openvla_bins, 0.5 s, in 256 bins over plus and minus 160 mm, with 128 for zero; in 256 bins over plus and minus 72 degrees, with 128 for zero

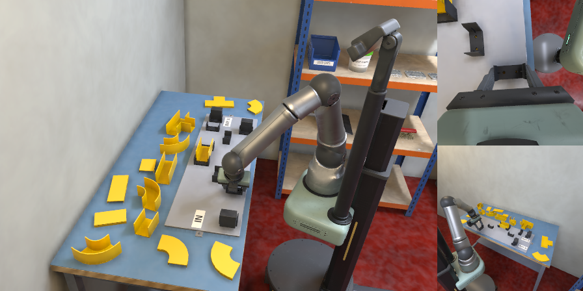R 60 155 1412, 6 44 90, 99 11 -12, 62. Base. Camera 980, 3 -82 -58

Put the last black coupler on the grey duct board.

128 134 132 128 128 128 126 128 128 128
